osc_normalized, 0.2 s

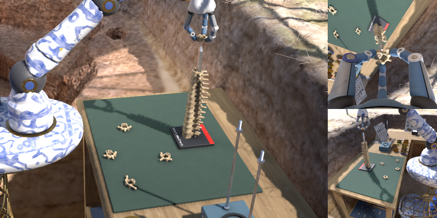R 636 45 425, 11 0 -99, 99 0 11, 38, tips 0 -25 146, 24 14 146, -24 15 146. Base. Camera 47 -1475 1110, 25 82 -52, 96 -26 6

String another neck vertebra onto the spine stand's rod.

[-0.010, 0.005, -0.067, -0.007, -0.022, 0.014, 0.66, 0.000, 0.000, 0.000, 0.000, 0.000, 0.000, 0.000, 0.000, 0.000, 0.000, 0.000, 0.000]
